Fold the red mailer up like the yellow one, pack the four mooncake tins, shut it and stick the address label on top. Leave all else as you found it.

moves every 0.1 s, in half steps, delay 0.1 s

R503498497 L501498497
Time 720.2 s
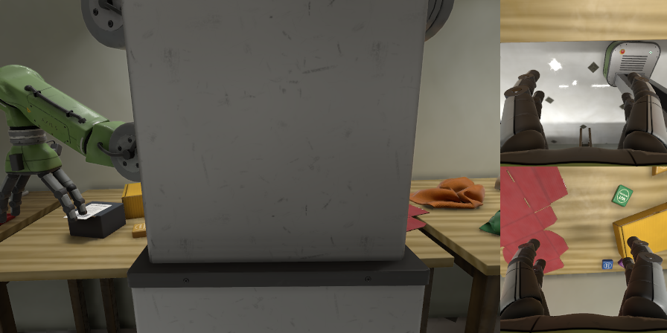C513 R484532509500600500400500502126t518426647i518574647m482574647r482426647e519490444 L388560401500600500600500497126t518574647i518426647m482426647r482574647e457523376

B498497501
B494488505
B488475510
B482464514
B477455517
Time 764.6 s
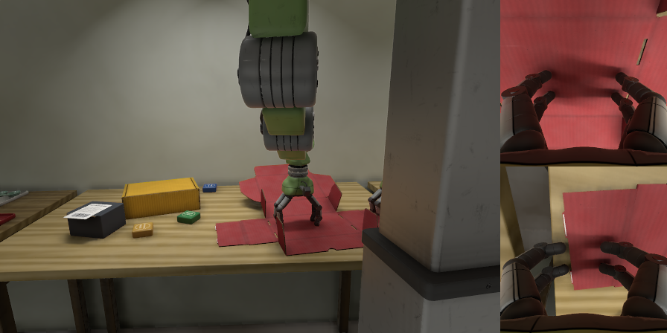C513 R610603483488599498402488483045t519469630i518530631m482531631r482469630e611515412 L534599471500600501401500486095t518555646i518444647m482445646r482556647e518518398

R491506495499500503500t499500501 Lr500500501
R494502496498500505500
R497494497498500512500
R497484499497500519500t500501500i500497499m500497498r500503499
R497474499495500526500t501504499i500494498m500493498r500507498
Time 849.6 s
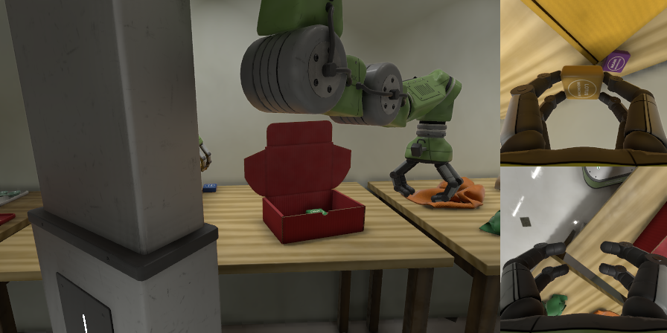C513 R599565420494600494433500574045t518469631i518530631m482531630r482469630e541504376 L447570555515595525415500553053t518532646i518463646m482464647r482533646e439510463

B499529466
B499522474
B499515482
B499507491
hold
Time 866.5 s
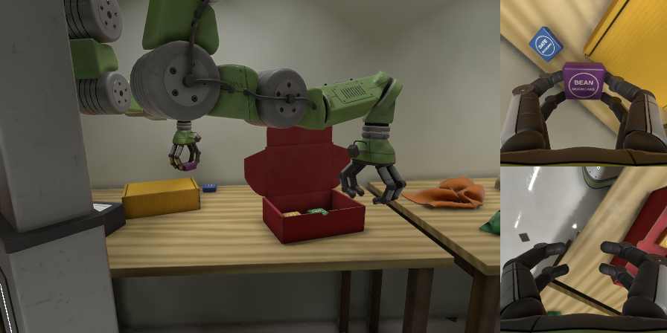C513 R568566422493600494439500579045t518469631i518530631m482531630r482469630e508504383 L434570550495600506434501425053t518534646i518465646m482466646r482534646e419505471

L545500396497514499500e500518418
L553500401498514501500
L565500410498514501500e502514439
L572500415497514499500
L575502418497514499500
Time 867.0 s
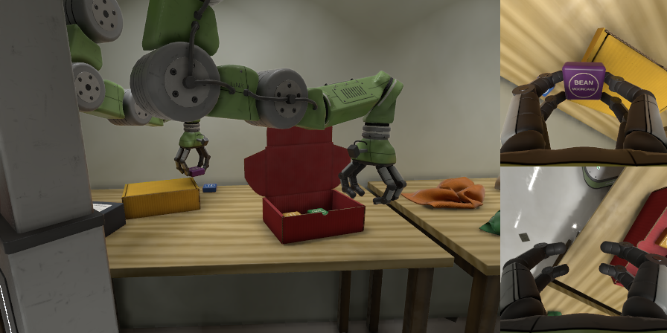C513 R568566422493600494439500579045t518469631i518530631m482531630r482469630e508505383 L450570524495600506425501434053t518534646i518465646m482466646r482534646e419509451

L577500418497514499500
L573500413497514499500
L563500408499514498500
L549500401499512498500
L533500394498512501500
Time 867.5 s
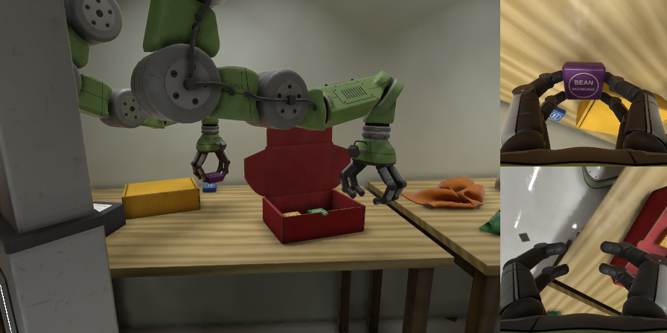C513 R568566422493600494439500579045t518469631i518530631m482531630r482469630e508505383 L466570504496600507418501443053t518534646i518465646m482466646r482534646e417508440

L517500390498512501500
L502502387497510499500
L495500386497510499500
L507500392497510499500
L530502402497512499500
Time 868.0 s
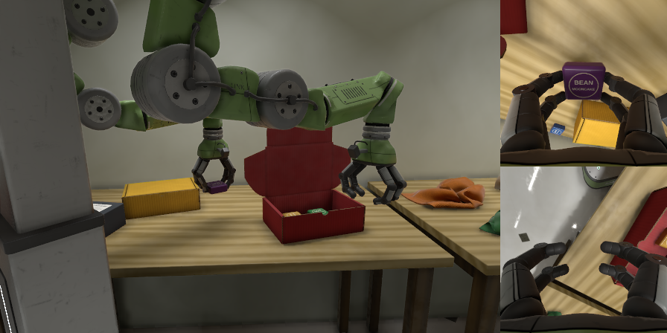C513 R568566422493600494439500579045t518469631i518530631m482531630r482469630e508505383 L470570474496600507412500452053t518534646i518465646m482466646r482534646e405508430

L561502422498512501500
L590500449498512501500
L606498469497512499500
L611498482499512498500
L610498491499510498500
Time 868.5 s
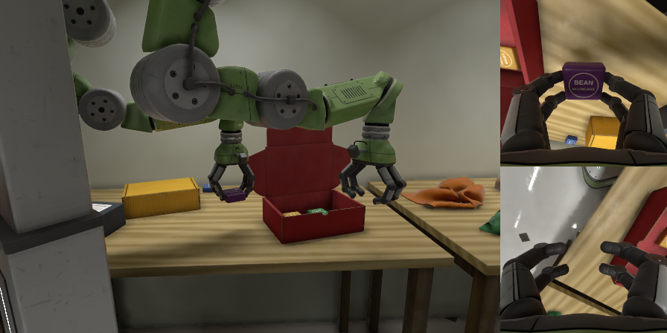C513 R568566422493600494439500579045t518469631i518530631m482531630r482469630e508505383 L491570459497600507408499462053t518534646i518465646m482466646r482534646e421508435

L611498497499510498500
L609498504499510498500
L610498510501510497500
L608498513500510496500
L609496515499508496500
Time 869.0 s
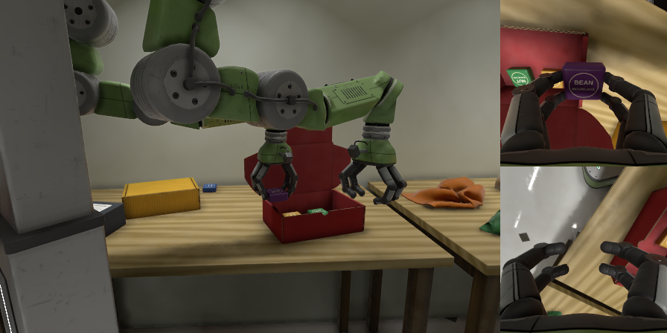C513 R569566422493600494439500579045t518469631i518530631m482531630r482469630e508505383 L521571460497600507404499471053t518534646i518465646m482466646r482534646e450505440

L583496514499506498500
L539496506501504497500
hold
L496496500
hold
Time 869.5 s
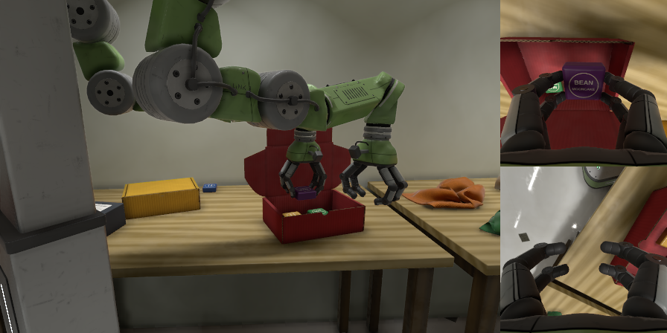C513 R569566422493600494439500579045t518469631i518530631m482531630r482469630e508505383 L535570462497600507403499474053t518534646i518465646m482466646r482534646e461502442

hold
hold
hold
L499502503
hold
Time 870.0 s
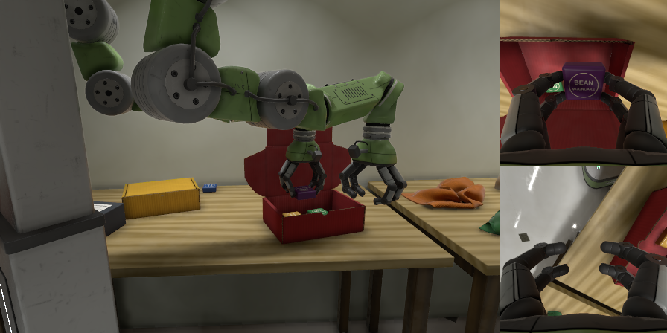C513 R569566422493600494439500579045t518469631i518530631m482531630r482469630e508505383 L535570462498600507403500474053t518534646i518465646m482466646r482534646e461502442

hold
hold
hold
L497542503
L497586503499498498500
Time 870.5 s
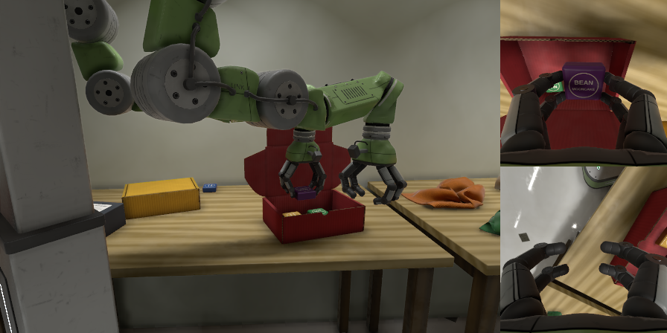C513 R569566422493600495439500579045t518469631i518530631m482531630r482469630e508505383 L535574462498600507403500474053t518534646i518465646m482466646r482534646e461503443

L497598503
L498586501
L496562500
L496538500
L497526499
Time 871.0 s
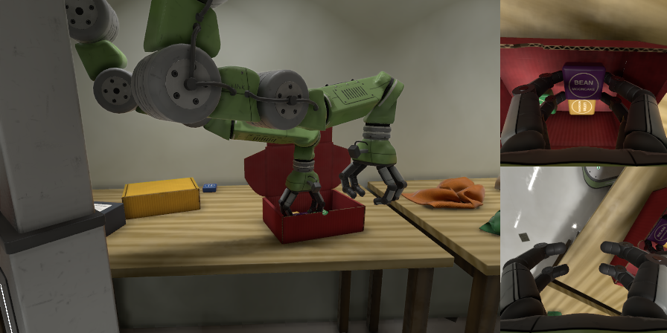C513 R569566422493600494439500579045t518469631i518530631m482531630r482469630e508505383 L535595463498600507404500473053t518534646i518465646m482466646r482534646e464509443

L497522499
L497512499500500500500
hold
hold
hold
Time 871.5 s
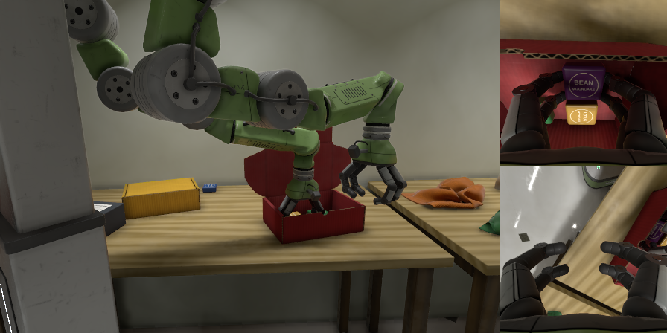C513 R569566422493600495439500579045t518469631i518530631m482531630r482469630e508505383 L535598463498600507404500473053t518534646i518465646m482466646r482534646e465510444

hold
hold
L496496500
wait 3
Lt500490498i500514497m500514497r500485497
Lt500497499i500505499m500505499r500495499
Lt500501500i500499500m500499500r500501500
Lt500501500i500499500m500499500r500501500
Lt500502500i500498500m500498500r500502500
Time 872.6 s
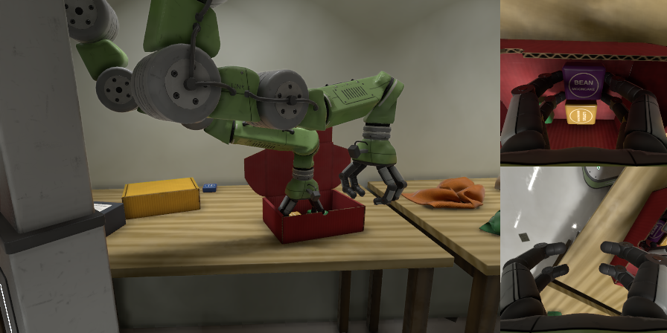C513 R569566422493600495439500579045t518469631i518530631m482531630r482469630e508505383 L535598463498600507404500473056t518536646i518464646m482464646r482536646e464510444

Lt500502500i500498500m500498500r500502500
Lt500505500i500496500m500496500r500505500
hold
hold
hold
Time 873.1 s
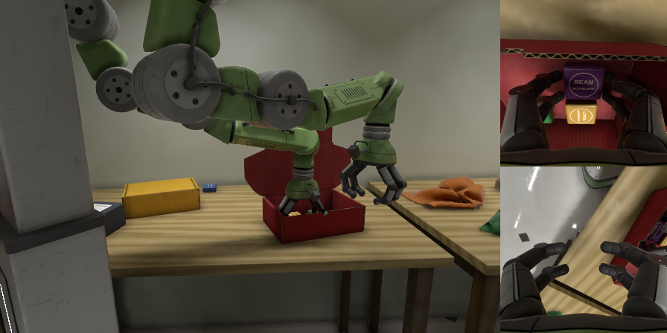C513 R569566422493600495439500579045t518469631i518530631m482531630r482469630e508505383 L535597463498600507404500473065t518541646i518460646m482460646r482541646e464510444

hold
Lr500500501
L497490499
L497454499
L496414500
L487394501502500499500
L474398500504500499500
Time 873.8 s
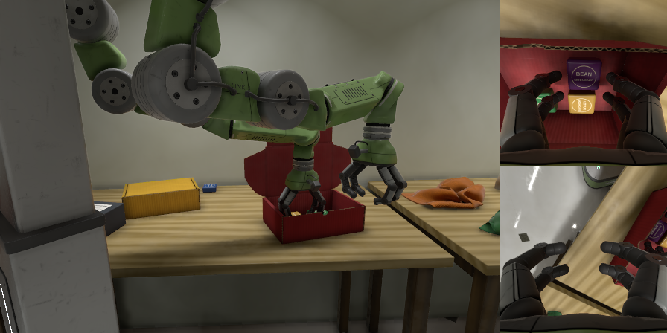C513 R569566422493600494439500579045t518469631i518530631m482531630r482469630e508505383 L535585462499600507404501473066t518541646i518460646m482460646r482541647e460506443

L445424498509502494500
L417452496515502490500
L397476496517502489500
L391492496517504489500
L389500497516504491500
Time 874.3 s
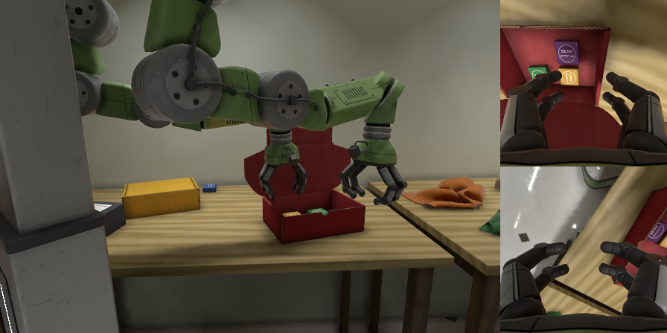C513 R568566422493600495439500579045t518469631i518530631m482531630r482469630e508505383 L516570462508598518404512476066t518541646i518460646m482460646r482541647e431510436

L389500497513502495500
L390500499508502499500
L390500501505502502500
L393500512505504502500
L397502528505504502500
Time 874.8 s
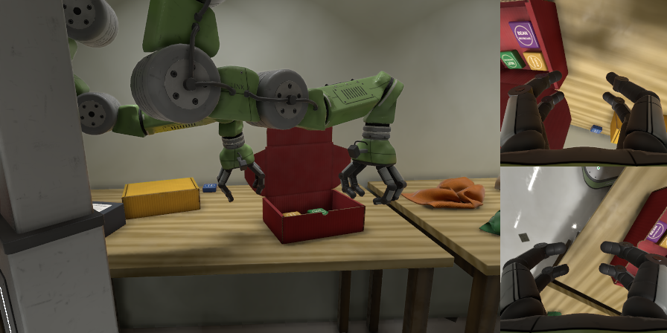C513 R568566422493600494439500579045t518469631i518530631m482531630r482469630e509505383 L487570462512596526404518480066t518541646i518460646m482460646r482541647e401509431

L414502554504504505500
L434500578503504507500
L460500595498504512500
L483500604491504516500
L495500607490504517500
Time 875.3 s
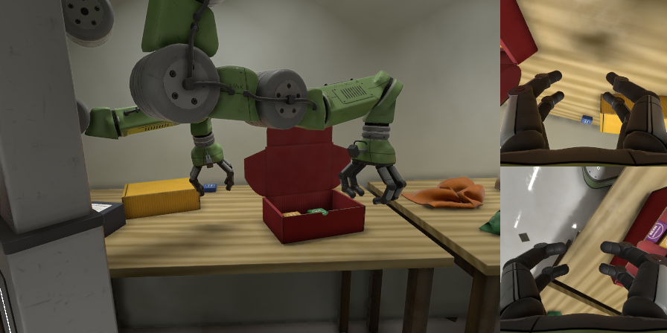C513 R568565422493600495439500579045t518469631i518530631m482531630r482469630e508505383 L469570481508596526402512485066t518541646i518460646m482460646r482541647e401512427

L498498608491504514500
L490498610496504510500
L480498607500504506500
L474498603504506505500
L474498603505506502500
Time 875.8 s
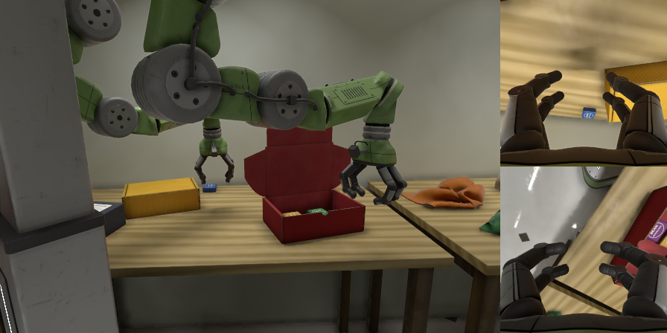C513 R568566422493600495439500579045t518469631i518530631m482531630r482469630e508505383 L466571513499598520401501490066t518541646i518460646m482460646r482541647e417514441

L474498603506506500500
L472498604507504501500
L472498604507504501500
L474498603506506500500
L474498603506506500500
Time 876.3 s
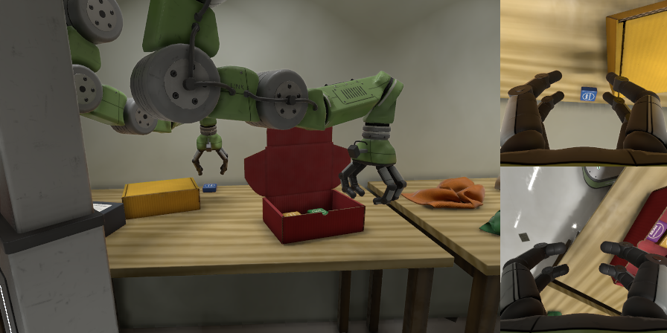C513 R568566422493600495439500579045t518469631i518530631m482531630r482469630e508505383 L459571541499597524400501495066t518541646i518460646m482460646r482541647e423513458

L473498605509506501500
L472504604509506501500
L474514597506504500500
L482546569504502500500
L491574536504502500500
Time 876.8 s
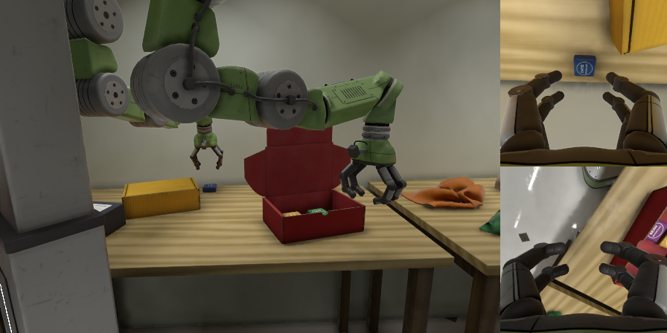C513 R568566422493600495439500579045t518469631i518530631m482531630r482469630e508505383 L453574566500596528400500499066t518541646i518460646m482460646r482541647e426511477

L496558510
L498520501
hold
hold
hold
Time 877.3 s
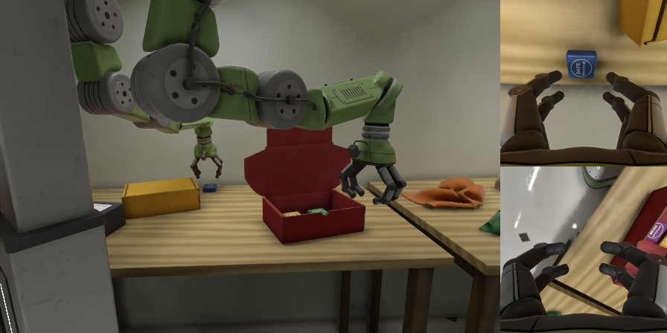C513 R568566422493600494439500579045t518469631i518530631m482531630r482469630e508505383 L452583569500596529400500500066t518541646i518460646m482460646r482541647e426513478

hold
L502500499
hold
L501498497
hold
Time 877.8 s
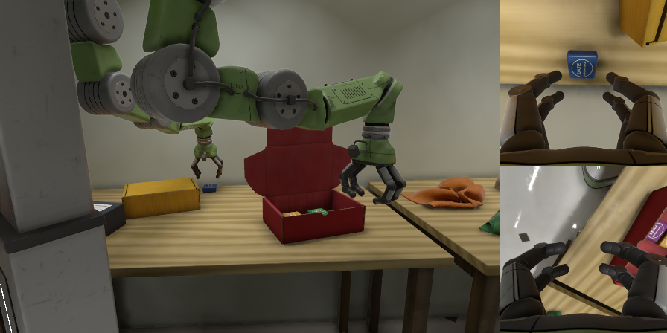C513 R568566422493600494439500579045t518469631i518530631m482531630r482469630e508505383 L452584569500596529400500500066t518541646i518460646m482460646r482541647e426513478

hold
L499524498t500502501i500498501m500497501r500502500
L502548499t500508501i500492501m500492501r500508500
L502554499i500492500m500492500
L502546499
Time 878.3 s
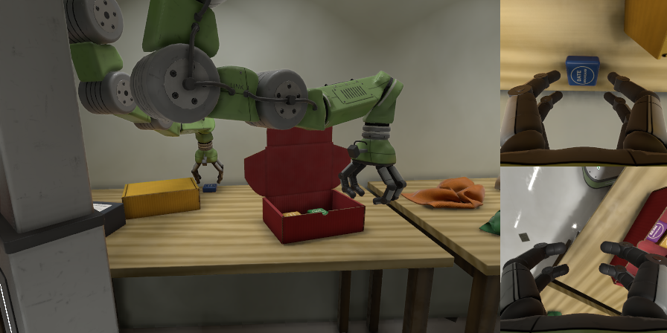C513 R568566422493600494439500579045t518469631i518530631m482531630r482469630e508505383 L453593569500596529400500500079t518548647i518453647m482453647r482547647e427514480

L502536499
L501526497
L499514496
hold
hold
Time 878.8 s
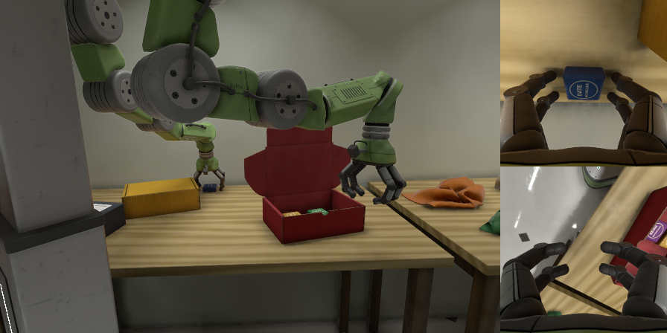C513 R568566422493600494439500579045t518469631i518530631m482531630r482469630e508505383 L453598569500596529400501500082t518549647i518451646m482451646r482548647e427515481

Lt501500499
Lt501497499i500504500m500503500r500498499
Lt500491500i500509501m500509501r500492500
Lt500488500i500513500m500513500r500488500
Lm500512500r500488500
Lt500490500i500512500m500512500r500488500
Lt500496500i500510500m500505500r500495500
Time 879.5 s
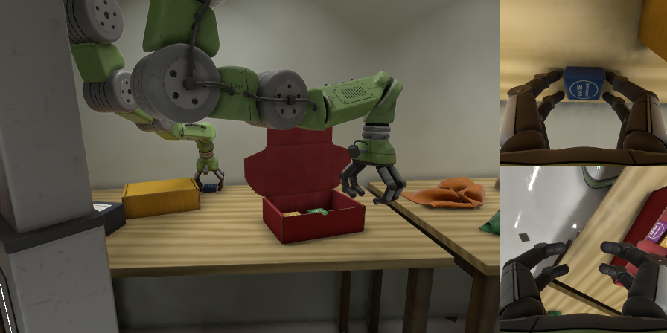C513 R568566422493600494439500579045t518469631i518530631m482531630r482469630e508505383 L453598569500596529400500500061t518538647i518461646m482464647r482537647e427515481

Lt500495500i500505500m500499500r500501500
Lt500499499i500501500m500502499r500498499
Lt500493499i500508499m500510498r500490498
Lt500488497i500516497m500519496r500481496
Lt500485497i500521496m500523495r500477495
hold
L497496497i500521496
L497466497r500479495
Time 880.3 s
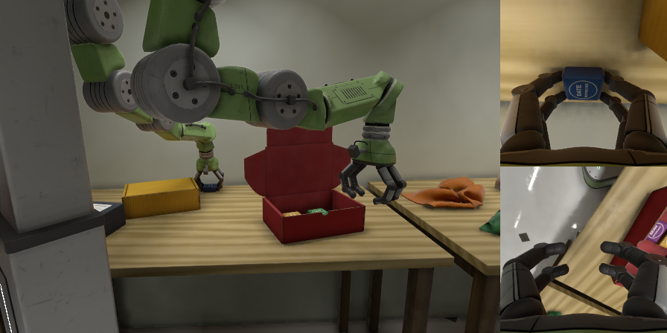C513 R568566422493600494439500579045t518469631i518530631m482531630r482469630e508505383 L453598569500596529400501500053t518534646i518465646m482465646r482534646e427515481

L499430498
L500412500
L499410498
L499410498
L499418498
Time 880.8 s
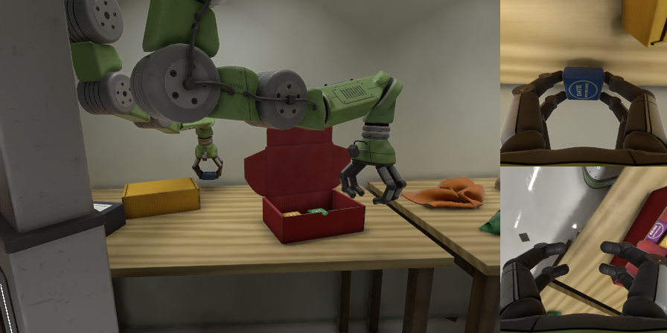C513 R568566422493600494439500579045t518469631i518530631m482531630r482469630e508505383 L453577569500596529400500500053t518534646i518465646m482465646r482534646e426511478

L500448500
L499480498
hold
hold
hold
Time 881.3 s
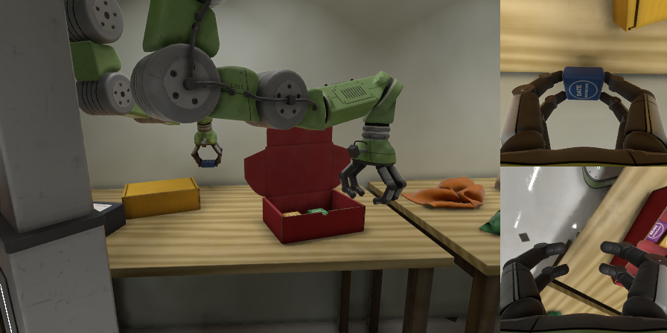C513 R568566422493600494439500579045t518469631i518530631m482531630r482469630e508505383 L453570569500596529400500500053t518534646i518465646m482465646r482534646e426509478

hold
hold
L499498496
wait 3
R499494498 L499492498
R499480498e503482501 L499478498e501482502
R499468498e503468501 L499466498e501468502
R499462496e503462501 L499462498e501462502
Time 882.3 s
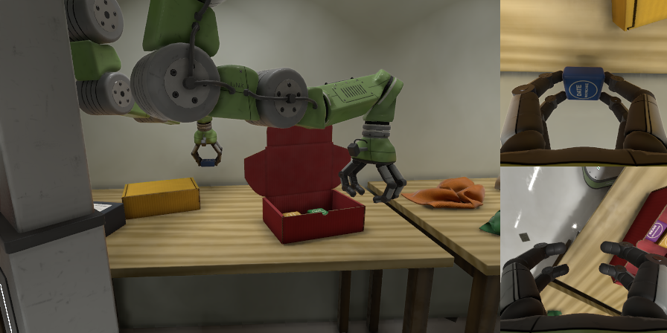C513 R568563422493600494439500579045t518469631i518530631m482531630r482469630e508501383 L453567569500596529400500500053t518534646i518465646m482465646r482534646e426505478

R499470496e503470501 L499470496e501468502
hold
L499496498
hold
hold
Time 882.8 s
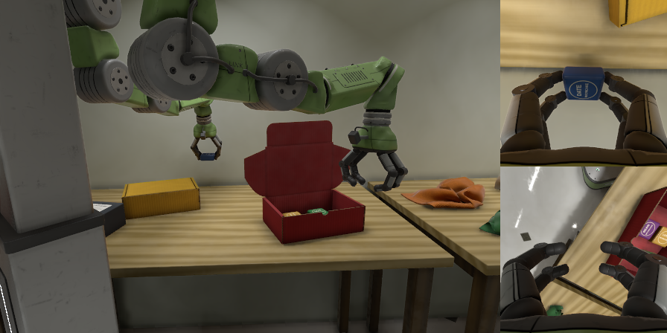C513 R568558422493600494439500579045t518469631i518530631m482531630r482469630e508497383 L453563569500596529400500500053t518534646i518465646m482465646r482534646e426501478

hold
hold
B500497503
B499492508
B499486513
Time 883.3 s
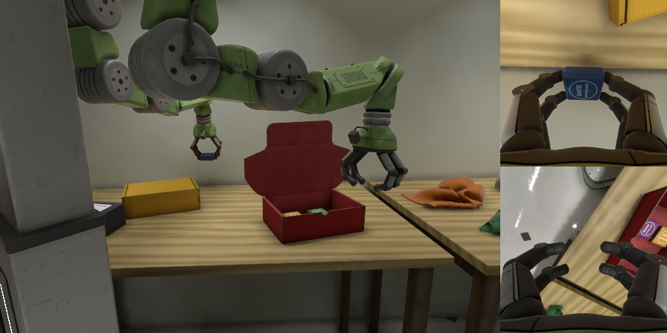C513 R569558423493600494438500579045t518469631i518530631m482531630r482469630e509497382 L452563568500596529400500498053t518534646i518465646m482465646r482534646e426501477

B499479517
B499473523
B498468528
B498463532
B499458536
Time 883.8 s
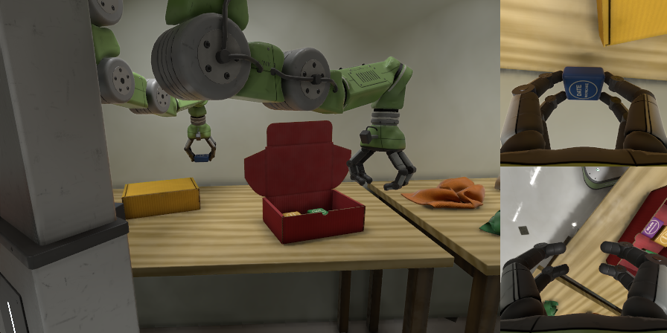C513 R576558424494600494431500573045t518469631i518530631m482531630r482469630e520497379 L446563558497596529401500489053t518534646i518465646m482465646r482534646e429501465

B499453541
B499449545
B498445548
B499442550
B499439553
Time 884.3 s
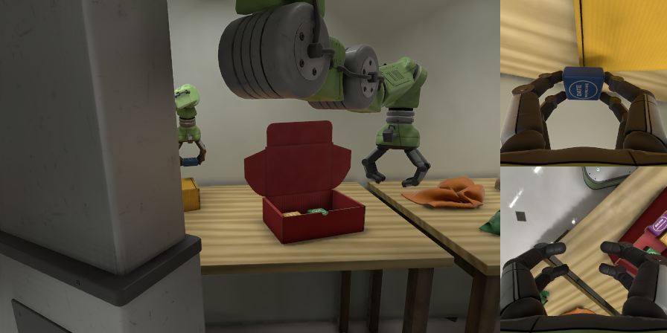C513 R590558430495600493418500558045t518469631i518530631m482531630r482469630e541497375 L436563537492596528404500470053t518534646i518465646m482465646r482534646e436501444

B499436555
B499434557
B499433559
B499432560
B499432560
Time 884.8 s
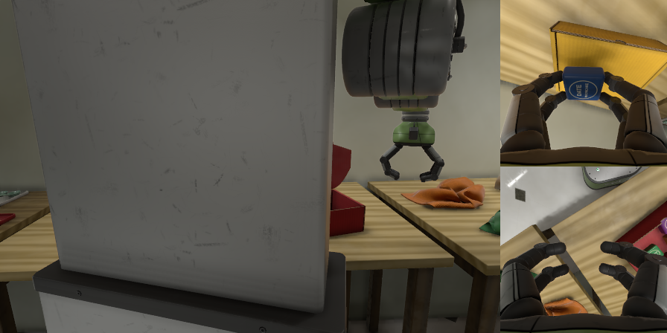C513 R602558439497600492409500540045t518469631i518530631m482531630r482469630e568497376 L431563513486596526412500452053t518534646i518465646m482465646r482534646e451501421

B499432559
B499432559
B499433558
B499435556
B499438554
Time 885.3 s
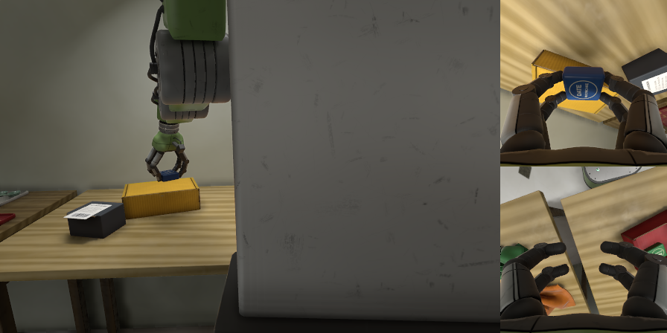C513 R614558452498600491402500519045t518469631i518530631m482531630r482469630e595497383 L431563486481596522425500434053t518534646i518465646m482465646r482534646e471501400

B499441551
B499444549
B499448546
B499452542
B498456538
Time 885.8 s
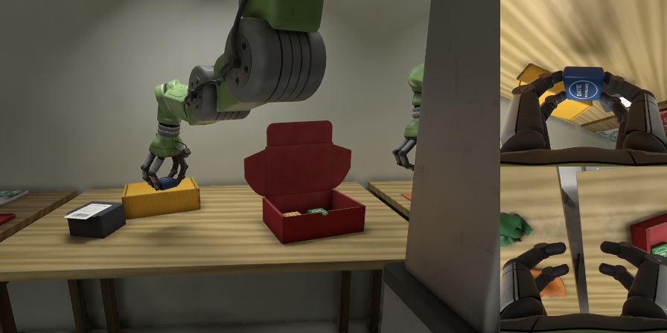C513 R622558465500600491400500500045t518469631i518530631m482531630r482469630e615497393 L436563463477596518439500420053t518534646i518465646m482465646r482534646e490501387

B498461534
B499466529
B499472525
B499477520
B499483515
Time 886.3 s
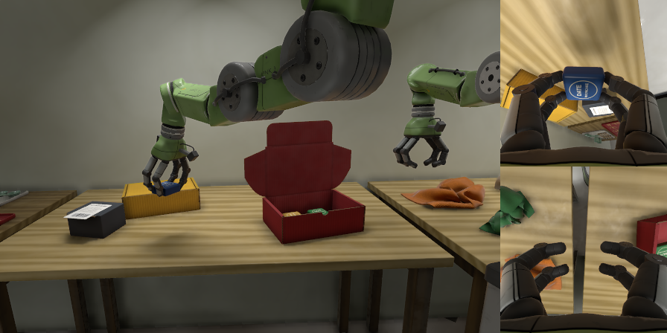C513 R625558472501600491400500490045t518469631i518530631m482531630r482469630e626497400 L439563452475596515447500415053t518534646i518465646m482465646r482534646e502501381

B499489509
B499496504
hold
hold
hold
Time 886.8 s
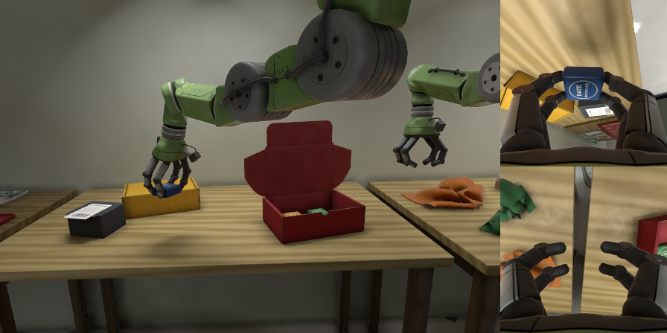C513 R625558473501600491401500489045t518469631i518530631m482531630r482469630e628497401 L440563450475596515449500414053t518534646i518465646m482465646r482534646e504501380

hold
hold
L549500504500508500500
L592502511500516500500
L610504512500520500500
